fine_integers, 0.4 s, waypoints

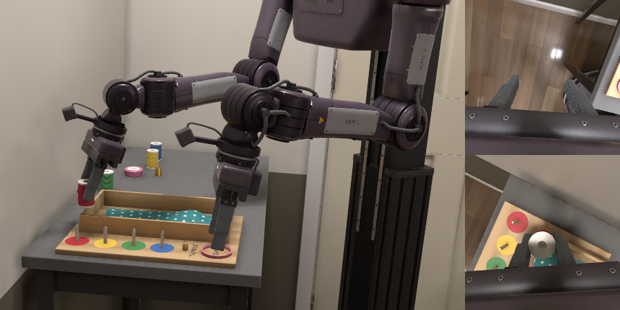R 593 -109 95, 34 -1 -94, 1 -100 1, 32. L 480 279 137, 20 0 -98, -38 -92 -8, 70. Base. Camera 906 1138 522, -44 -86 -26, -89 45 6
59286,-10948,9524,30879,169,5390,3218,48046,27949,13663,-30236,6071,-3049,7030,0,0,0

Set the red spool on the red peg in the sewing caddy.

62602,-5597,9544,31092,2971,5492,2504,48062,27968,13653,-30224,6071,-3041,7030,2,2,1
